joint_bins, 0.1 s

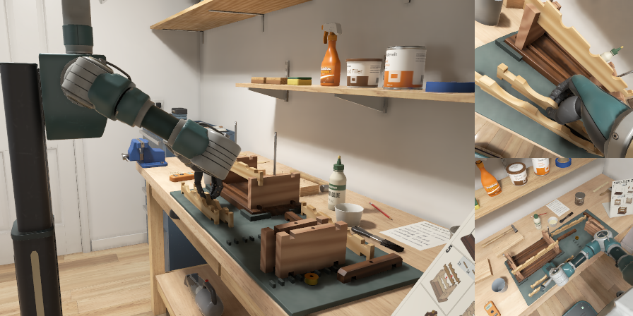R joints 58 27 -93 120 19 -90 91, 427 34 49, 0 0 -100, 100 5 0, 11, tips 15 33 124, 21 59 125, 4 58 125, -13 58 121, -27 57 109. Torso joints 807. Base. Camera -15 -1171 448, 41 89 -21, 91 -42 1

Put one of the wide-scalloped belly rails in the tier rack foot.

128 128 128 128 128 128 128 16 128 128 128 128 128 128 128 129 128 128 128 128 128 128 128 128 128 128 128
